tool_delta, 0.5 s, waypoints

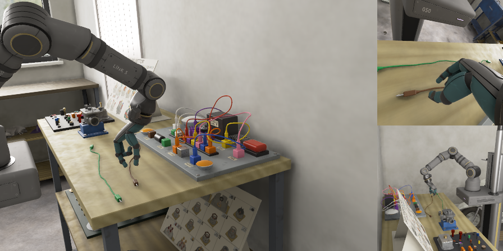R -179 332 877, 15 96 -23, -89 23 40, 12, tips 12 22 104, 13 57 105, 5 36 62. Base. Camera 378, -2 26 96, 100 6 0

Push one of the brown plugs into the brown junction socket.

R505486500512525462501t500500500i500500500m500500500 B500500500
